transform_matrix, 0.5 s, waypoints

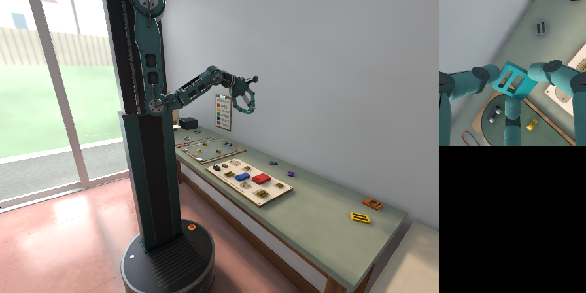R 190 402 287, 16 55 -82, 8 -83 -55, 36, tips 0 -24 151, 24 14 152, -24 14 152. Base. Camera 875 -290 463, -75 56 -36, 60 80 0
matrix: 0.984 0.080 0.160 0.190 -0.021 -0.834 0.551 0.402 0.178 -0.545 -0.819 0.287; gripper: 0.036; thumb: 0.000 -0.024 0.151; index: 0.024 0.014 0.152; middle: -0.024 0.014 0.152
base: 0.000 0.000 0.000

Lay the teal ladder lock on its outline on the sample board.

matrix: 0.984 0.080 0.160 0.190 -0.021 -0.834 0.551 0.401 0.178 -0.545 -0.819 0.249; gripper: 0.022; thumb: 0.000 -0.023 0.151; index: 0.019 0.012 0.150; middle: -0.020 0.012 0.150
